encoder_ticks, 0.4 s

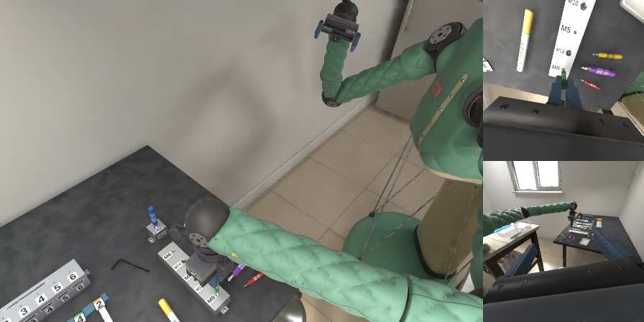R joints 39 25 -9 144 -95 69 -9, 513 -55 365, 23 97 -7, 95 -21 22, 110. L joints 76 71 -69 87 85 -97 163, 773 656 99, 0 0 -100, -53 -85 0, 9. Torso joints 592. Camera 661 1010 798, 11 -73 -68, -99 -14 -1
2487,2331,1949,3682,964,2837,1946,110,2915,2856,1259,3037,3012,944,3901,9,592

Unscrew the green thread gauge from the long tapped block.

2487,2331,1949,3682,964,2837,1946,110,2915,2855,1259,3037,3012,943,3902,20,592
